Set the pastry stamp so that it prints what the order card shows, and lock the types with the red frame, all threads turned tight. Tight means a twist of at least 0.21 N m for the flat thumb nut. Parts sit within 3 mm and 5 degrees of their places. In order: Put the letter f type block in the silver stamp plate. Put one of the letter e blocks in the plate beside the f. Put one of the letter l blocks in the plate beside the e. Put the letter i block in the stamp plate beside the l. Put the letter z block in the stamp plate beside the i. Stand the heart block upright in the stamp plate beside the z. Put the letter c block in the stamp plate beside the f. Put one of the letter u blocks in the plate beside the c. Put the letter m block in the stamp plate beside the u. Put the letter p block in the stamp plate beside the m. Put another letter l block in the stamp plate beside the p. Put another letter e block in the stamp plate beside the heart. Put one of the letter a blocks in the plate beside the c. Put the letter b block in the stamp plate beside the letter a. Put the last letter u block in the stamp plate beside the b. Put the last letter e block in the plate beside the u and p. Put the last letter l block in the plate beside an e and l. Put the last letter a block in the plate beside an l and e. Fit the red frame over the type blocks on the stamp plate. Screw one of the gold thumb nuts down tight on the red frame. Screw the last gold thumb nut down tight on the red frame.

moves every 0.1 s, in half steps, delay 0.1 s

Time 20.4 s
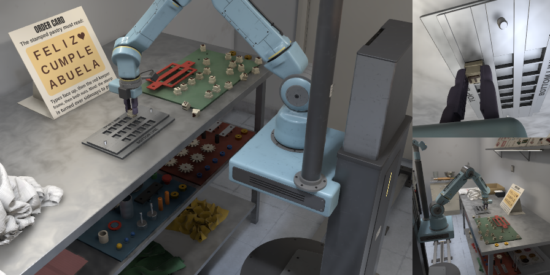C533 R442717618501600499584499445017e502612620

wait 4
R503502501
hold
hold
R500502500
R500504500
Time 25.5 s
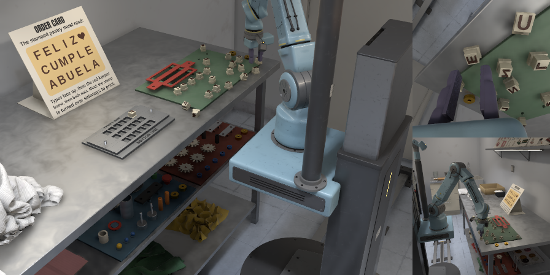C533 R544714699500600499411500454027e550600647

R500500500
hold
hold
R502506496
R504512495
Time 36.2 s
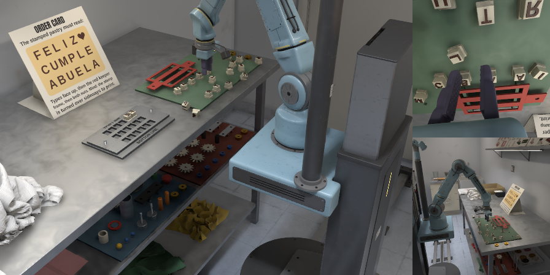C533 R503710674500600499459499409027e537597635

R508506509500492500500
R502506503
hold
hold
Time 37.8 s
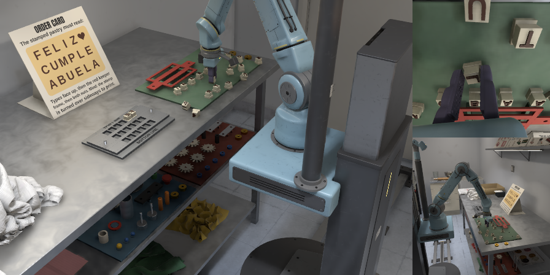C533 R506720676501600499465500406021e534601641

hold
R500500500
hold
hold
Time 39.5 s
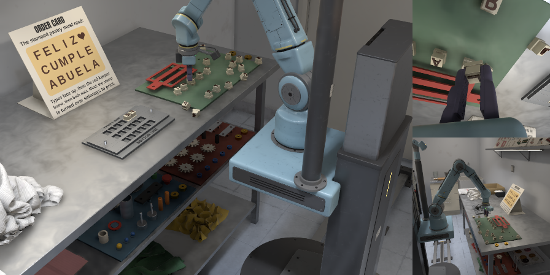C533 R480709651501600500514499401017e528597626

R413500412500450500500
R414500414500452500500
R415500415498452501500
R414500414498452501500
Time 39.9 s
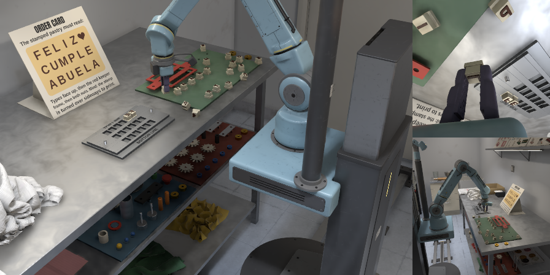C533 R460708632501600500550499413017e517601621

R415500415500452500500
R418500416501454502500
R426500425501458502500
R439502440500466500500
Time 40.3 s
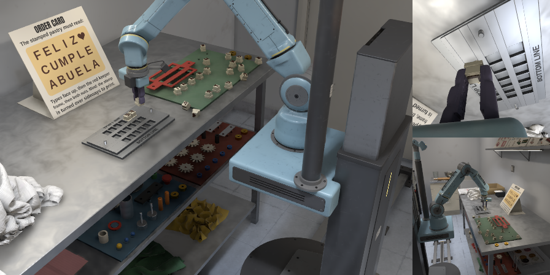C533 R444708616501600501574500433017e506607616

R457506459498476501500
R477510477498486501500
R492518491
R497524495
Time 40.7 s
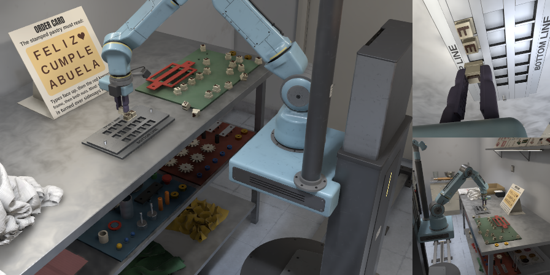C533 R436710608501600500584500446017e501612614

R500524500
R501518502
R500510500
R500504500
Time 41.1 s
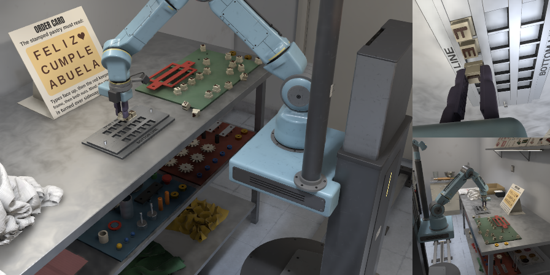C533 R436715608501600500584500446017e499613615

hold
hold
R500502500
R498506501502500499500
R498510501
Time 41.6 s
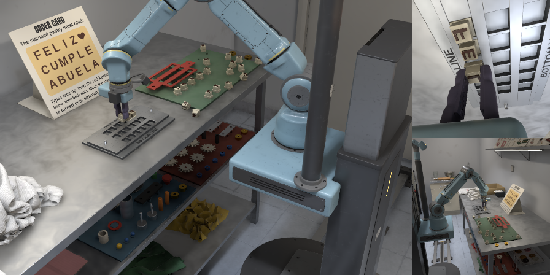C533 R436715608501600501584500446017e498614615

R498510501
R500510500
R500510500
R500510500
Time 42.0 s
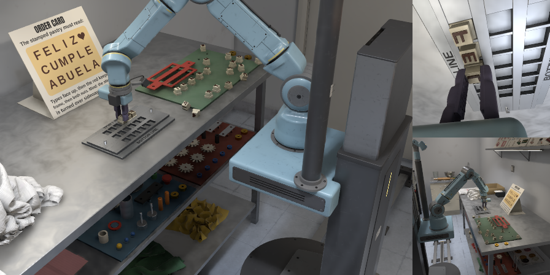C533 R436717608501600501584500446017e497615615

R500510500
R500506500
hold
hold
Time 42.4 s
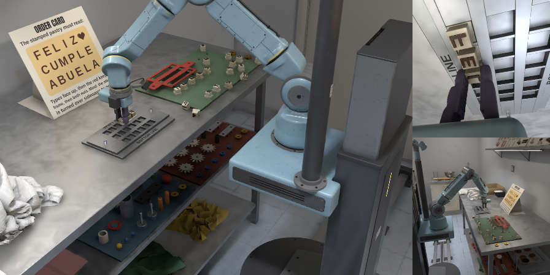C533 R436719608501600501584500446017e497616615

R500500500500500500510
R500500500500500500506
hold
hold
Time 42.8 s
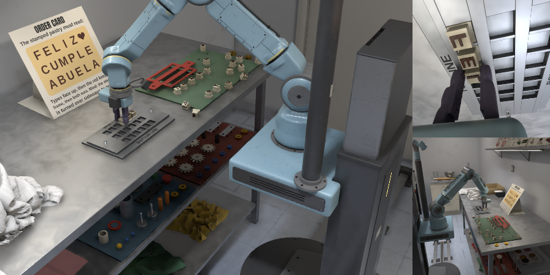C533 R436719608501600501584500446023e497616615

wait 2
R502490499
R503478498
R504466499
R506462505500502500500
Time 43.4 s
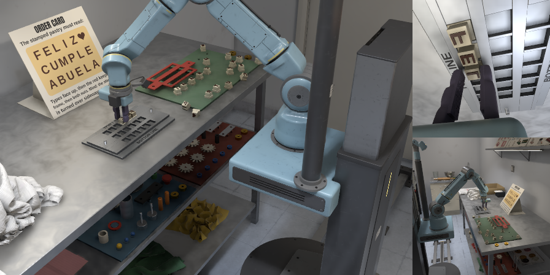C533 R436715608501600501584500446023e499613614

R515470519500506500500
R525482533500508500504
R542492554500514500500
R556496571500518500500
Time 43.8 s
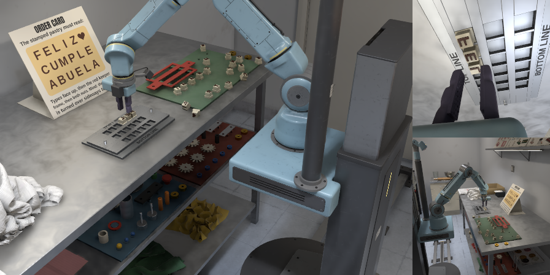C533 R441710613501600501581500441027e505608617

R566498578498520501500
R571500582498522501500
R571500582500522500500
R571500582500522500500
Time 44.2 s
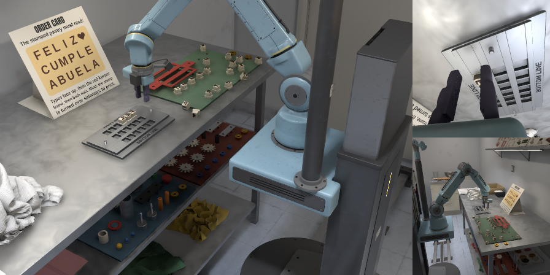C533 R458710632500600500569500428027e516603624

R570500581500522500500
R569500583500522500500
R562502572499518498500
R551502560499514498500
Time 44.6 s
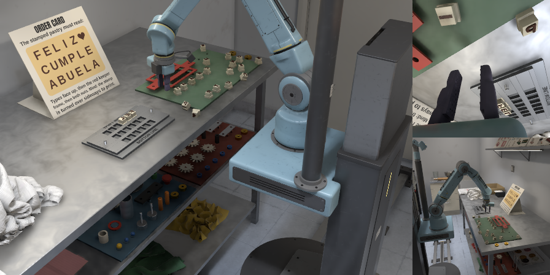C533 R471710648500600500558500419027e525600631

R533504538500510500500
R519508521502506499500
R508508509
hold
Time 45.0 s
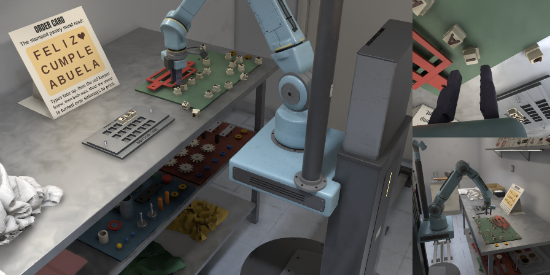C533 R478711655501600500553499415027e527600633

R498502501
hold
hold
hold
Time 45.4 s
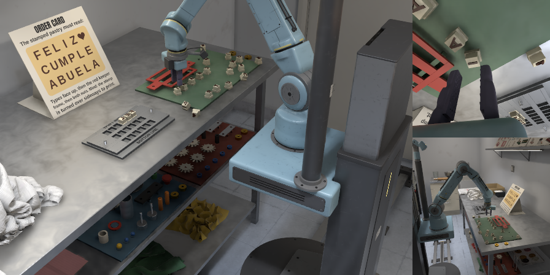C533 R478712655501600500553499415027e527600633

R502506499
R502512499
R500520500
R500526500
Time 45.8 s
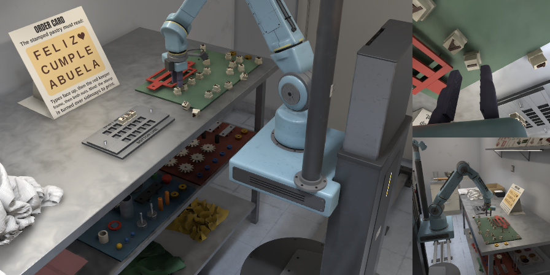C533 R478715655501600500553499415027e525602634

R501526502
R499522503502500499496
R498516504
R497508502
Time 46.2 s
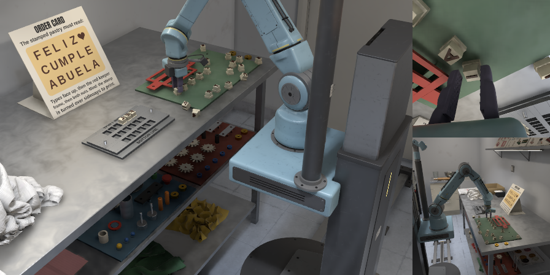C533 R477719656502600501553500415023e522604636

R499502503
hold
R498500501500500500487
R500500500
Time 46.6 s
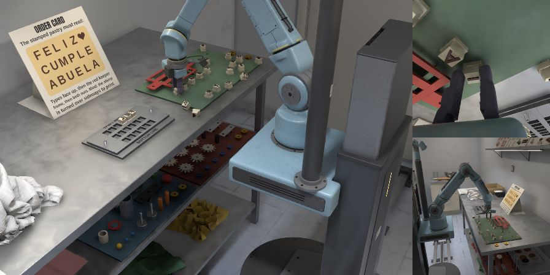C533 R477719656502600501553500415018e522604636

hold
hold
hold
hold
R500488500
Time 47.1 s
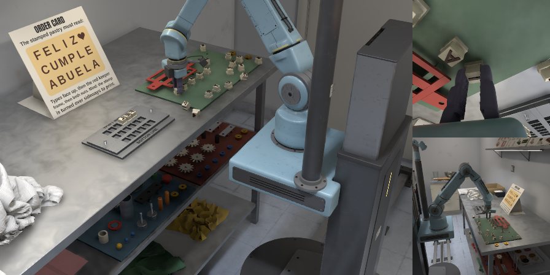C533 R477719656502600501553500415017e522604636

R500476500
R499464498500498500500
R494458495
R482462481500496500500
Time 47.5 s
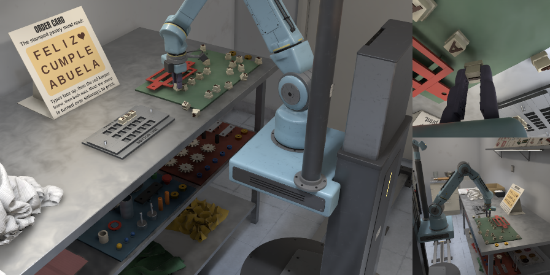C533 R477712656502600501554500416017e526601633

R469472463498492501500
R452486441500486500500
R438496424500482500500
R428502413500480500500
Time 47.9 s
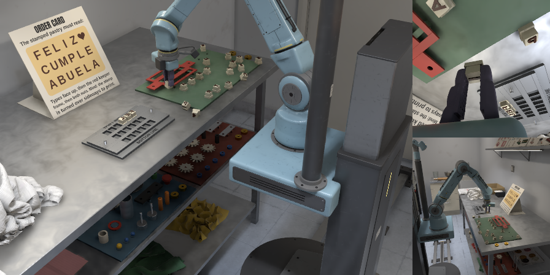C533 R467709644502600501561500421017e522600628

R424500407498478501500
R424500407498478501500
R424500407500478500500
R424500407500478500500
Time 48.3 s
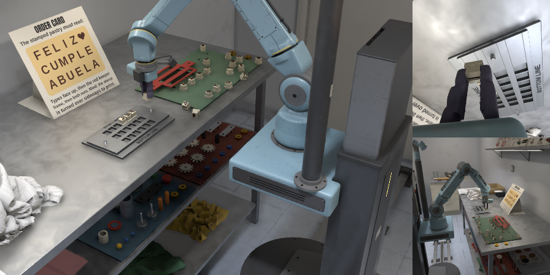C533 R450708624501600501574499432017e511605620

R425500408500478500500
R434502419500480500500
R447502434498484501500
R464504454499490503500
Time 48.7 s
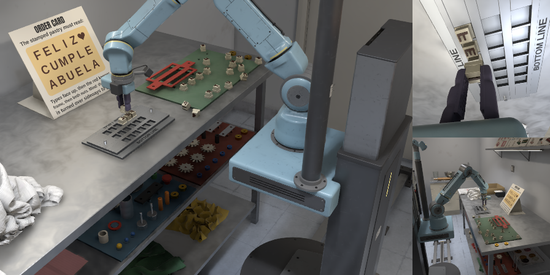C533 R435709605501600501583499445017e501611613

R480510475501496502500
R490518490500498500500
R496526498
R501524502
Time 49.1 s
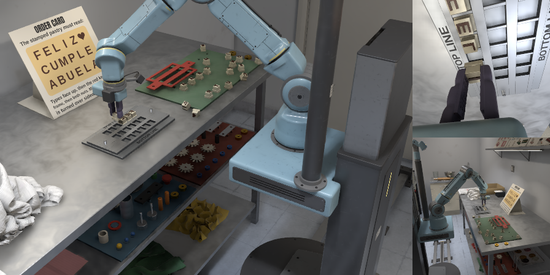C533 R432712603501600501584500446017e497614612

R503518501
R500510500
hold
hold
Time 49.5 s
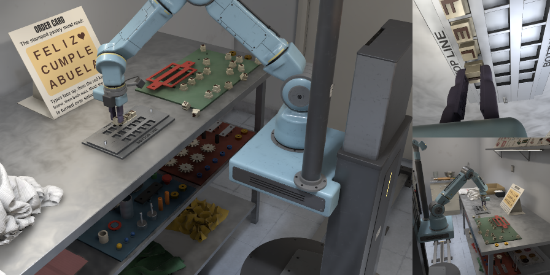C533 R433715603501600501584500446017e496615612

hold
R500502500
R498506501
R498508501
R498508501
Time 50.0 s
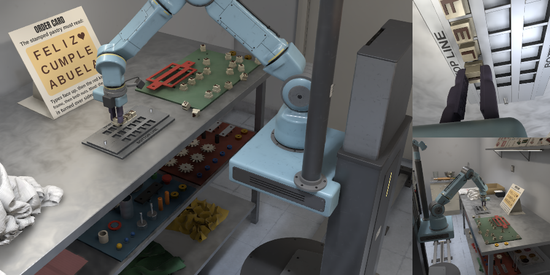C533 R432716603501600501584500446017e496616612

R500510500
R500510500
R500510500
R500510500
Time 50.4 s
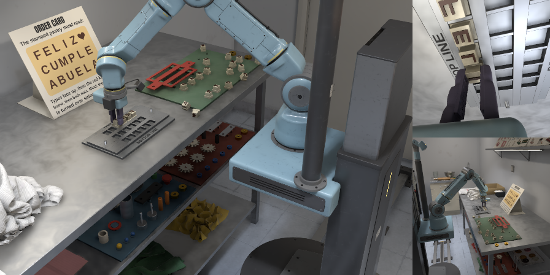C533 R432718603501600501584500446017e495617612

R500508500
hold
hold
hold
R500500500503500501510
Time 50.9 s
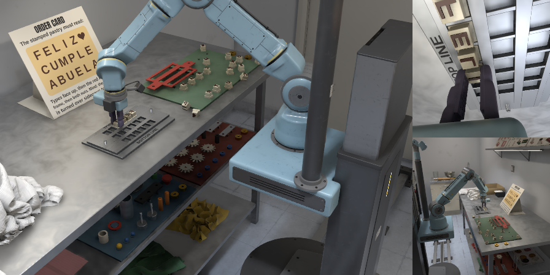C533 R432719603501600501584500446017e495617612

R500500500503500501506
R500500500500500500500
hold
hold
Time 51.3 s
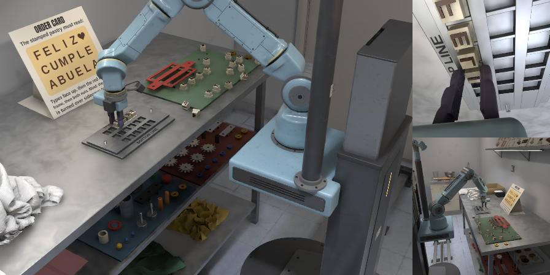C533 R432719603501600502584500446023e495617612

hold
R502490499
R503478498
R504466499
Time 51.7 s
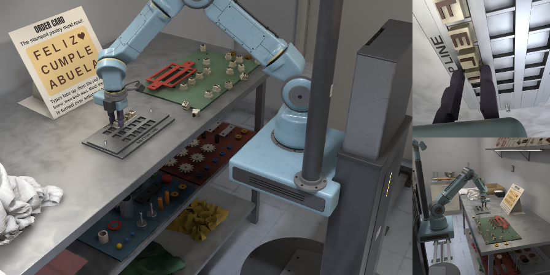C533 R433717603501600502584500446023e496616612

R508464504
R518470519500504500500
R534480535500508500504
R553490556500514500500
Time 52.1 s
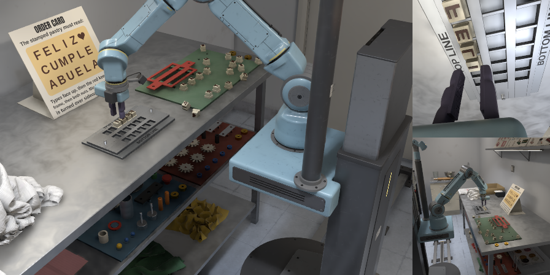C533 R437710607501600502583500444025e501611613

R572498572500518500500
R583500581500518500500
R588500585500518500500
R589500587500520500500
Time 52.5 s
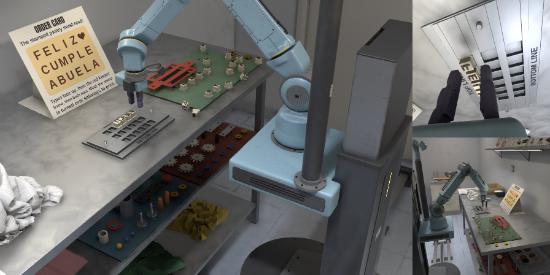C533 R454710624501600502574501433027e513603620

R589500587499520498500
R591498586500520500500
R591500586500520500500
R588500582500518500500
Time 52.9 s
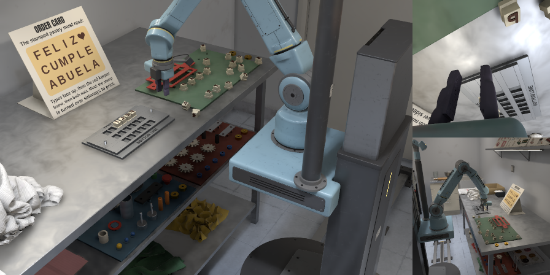C533 R475710642501600501563500422027e526598627

R588500585500518500500
R592500587500520500500
R589500587500520500500
R589500587500520500500
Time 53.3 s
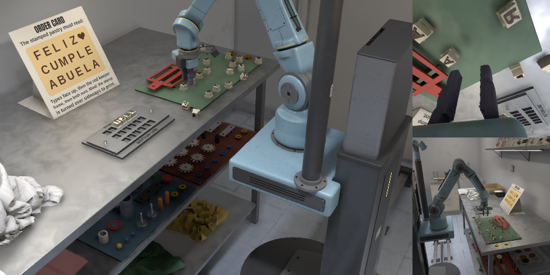C533 R494710661500600501551500414027e537596633

R589500584500520500500
R591500586499520498500
R589500587499520498500
R588500585500518500500
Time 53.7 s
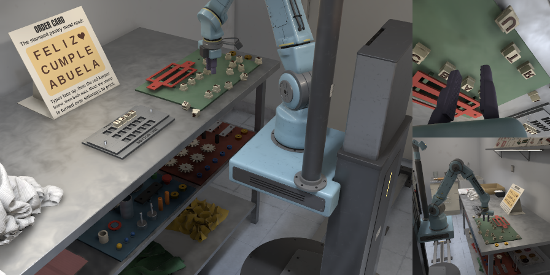C533 R512710677501600500539500408027e548596641

R587500584500518500500
R577502573500518500500
R564504561500514500500
R546506541502510499500
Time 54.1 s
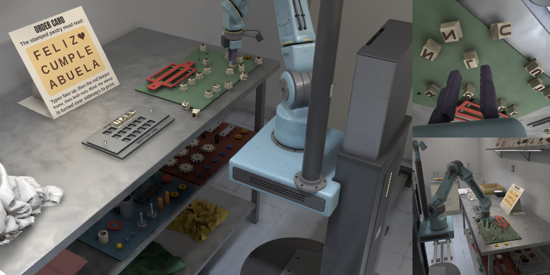C533 R531710695501600499525499403027e556599648

R526506523
R508506509500502500500
R502506503
hold
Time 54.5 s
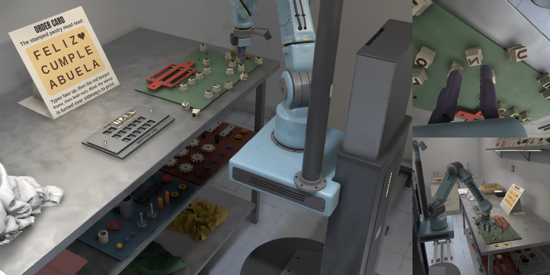C533 R535712699501600499522499402027e558600650

hold
hold
R501506497502500499500
R502512496
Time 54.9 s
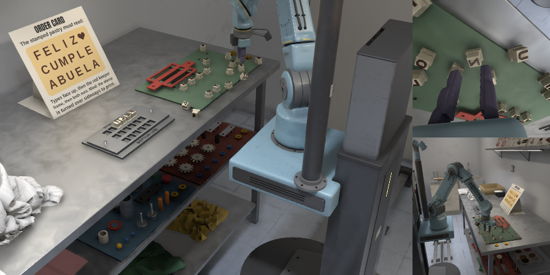C533 R535712699501600500522500402027e557600650

R502520496
R502524499499500498500
R500526500
R499522503502500499496
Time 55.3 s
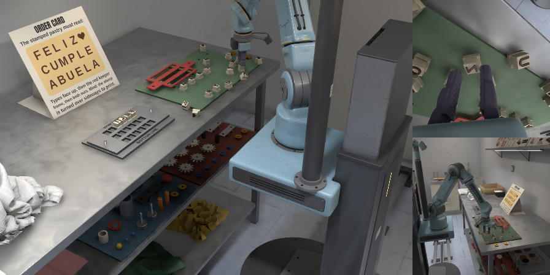C533 R535717698502600500522499403027e556603653

R499514503
R499508503500500500500
R499504503
hold
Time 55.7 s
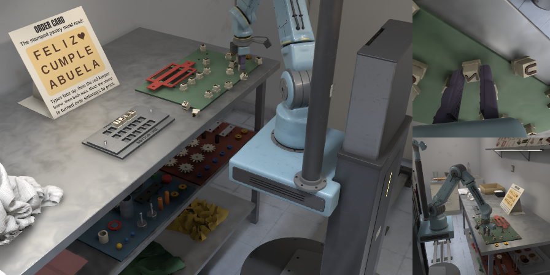C533 R535719699502600500522500402023e555604654

hold
R500500500500500500487
hold
hold
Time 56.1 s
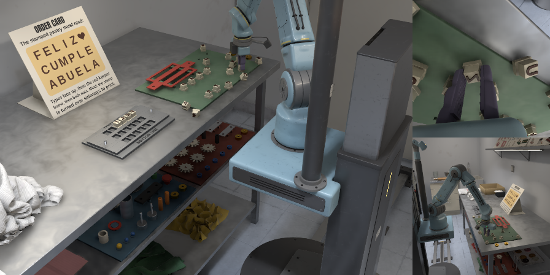C533 R535719699502600500522500402017e555604654

hold
hold
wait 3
R500490500
R500476500
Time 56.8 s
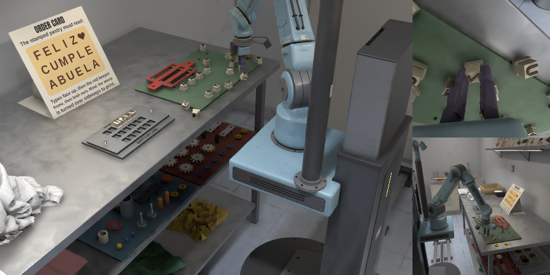C533 R535719699502600500522499402017e555603654

R499462498
R494456495500498500500
R481462484500496500500
R467472469500494500500
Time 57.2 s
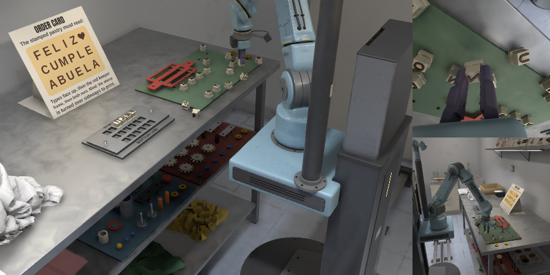C533 R533710697502600500524500403017e556599648

R447486447500488500500
R431496431498484501500
R421500423498484501500
R416500420500484500500
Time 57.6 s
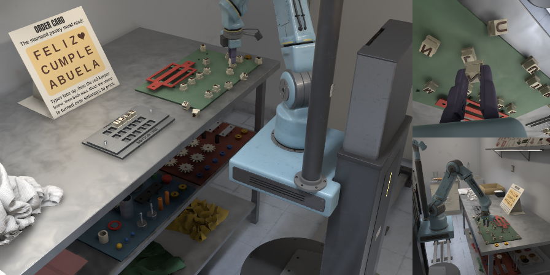C533 R521708686502600500532500405017e550596641

R414500418500482500500
R416500417500482500500
R417500419500482500500
R416500417498482501500
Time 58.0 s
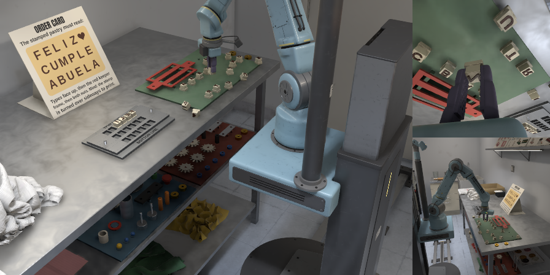C533 R500708666502600501546500411017e541595634

R414500418498482501500
R417500419500482500500
R416500417500482500500
R414500418500484500500
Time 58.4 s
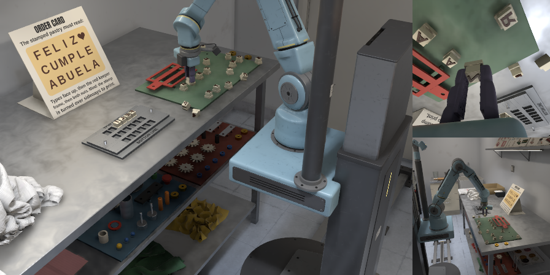C533 R484708650502600501557500418017e530596628

R416500420500484500500
R416500420500482500500
R417500419498482501500
R417500419499482503500
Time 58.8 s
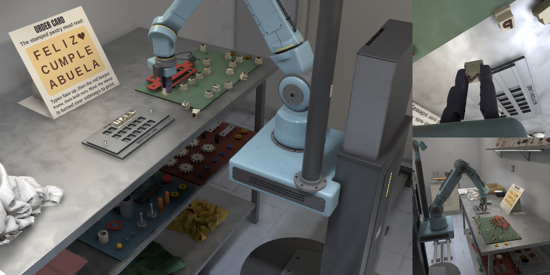C533 R465708632502600501567500426017e519600622

R416502417501482502500
R416502417500482500500
R414500418500482500500
R418500420500482500500
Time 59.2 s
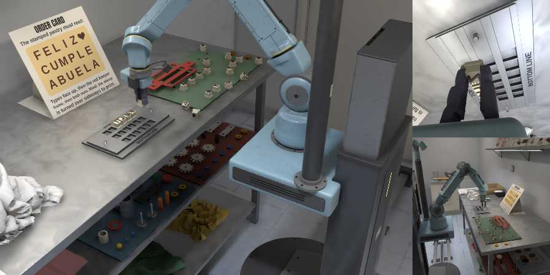C533 R446709614501600501577500436017e506607615

R427500426500484500500
R440502442498488501500
R458504461498492501500
R477510477500494500500
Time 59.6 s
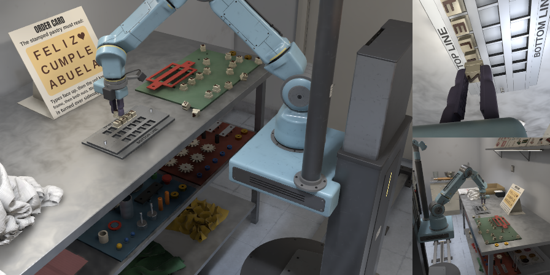C533 R430709599501600501583500445017e497614610

R492516491
R499522498
R500522500
R500518500
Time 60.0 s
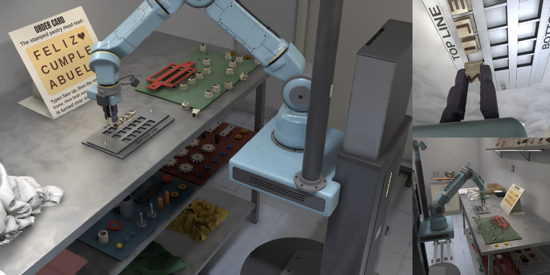C533 R429713598501600501584500446017e495616609

R500510500
hold
hold
R500500500501500502500
